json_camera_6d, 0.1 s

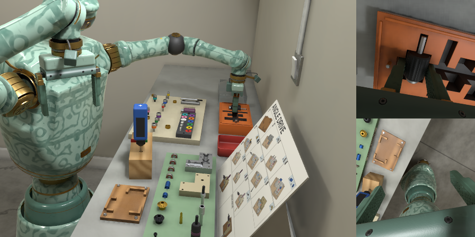R -247 -31 839, -4 92 40, -83 20 -53, 110. L 247 -47 1581, -4 92 40, -11 39 -91, 33. Base. Camera 631, 4 -91 -40
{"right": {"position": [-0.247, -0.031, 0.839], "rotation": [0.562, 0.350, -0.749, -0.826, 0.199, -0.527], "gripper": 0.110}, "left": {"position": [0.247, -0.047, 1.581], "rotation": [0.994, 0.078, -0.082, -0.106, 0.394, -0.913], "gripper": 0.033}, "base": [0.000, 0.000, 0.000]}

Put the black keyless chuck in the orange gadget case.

{"right": {"position": [-0.247, -0.031, 0.839], "rotation": [0.562, 0.350, -0.749, -0.826, 0.199, -0.527], "gripper": 0.110}, "left": {"position": [0.247, -0.035, 1.586], "rotation": [0.994, 0.076, -0.083, -0.106, 0.394, -0.913], "gripper": 0.000}, "base": [0.000, 0.000, 0.000]}
